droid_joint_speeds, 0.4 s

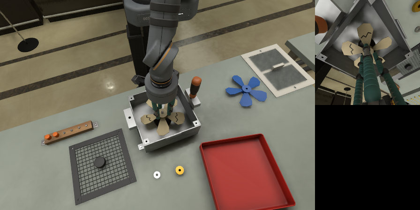R joints -61 85 49 103 -8 32 -133, 483 -19 72, 0 0 -100, 98 18 0, 37. Torso joints 870. Base. Camera 807 -63 687, -50 4 -86, 15 99 -4

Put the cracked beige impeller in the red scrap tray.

[-0.06, 0.06, -0.20, -0.04, -0.07, 0.28, -0.08, 0.78, 0.007, 0.000, 0.000, 0.000]
